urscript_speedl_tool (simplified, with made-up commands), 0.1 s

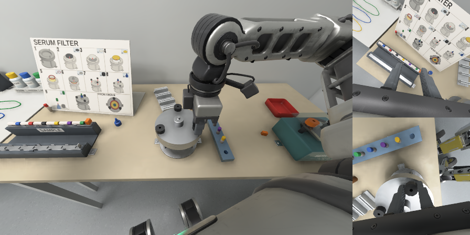R 60 257 216, 0 100 1, 2 1 -100, 26. L -378 67 221, -23 82 52, 91 -1 42, 40. Base. Head -22 46. Camera 382, 0 72 70, 100 0 0

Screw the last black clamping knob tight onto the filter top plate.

right: speedl(in_tool([0.001, -0.002, 0.008, 0.00, 0.00, 0.00]), a=5)
right: rq_move(255)
left: speedl(in_tool([0.000, 0.000, 0.000, 0.00, 0.00, 0.00]), a=5)
left: rq_move(162)
set_base([0.000, 0.000, 0.00])
set_head([0.00, 0.00])
